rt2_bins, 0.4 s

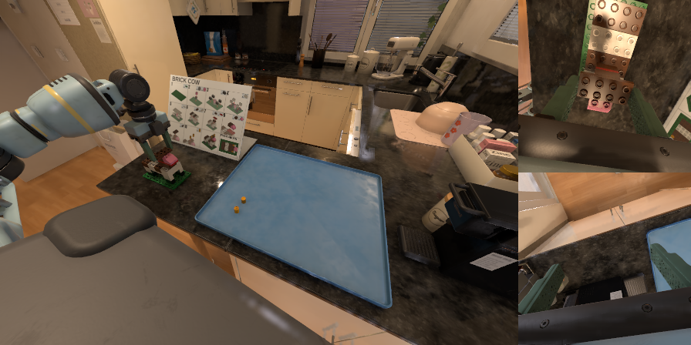R 288 -287 1167, 0 0 -100, 0 100 0, 110. L 401 568 1038, 0 0 -100, 100 8 0, 63. Base. Head 30 43. Camera 149 40 1386, 64 36 -68, 49 -87 0

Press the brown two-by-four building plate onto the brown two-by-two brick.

0 128 128 128 128 128 128 0 128 128 133 130 126 128 75 128 128 128 128 128
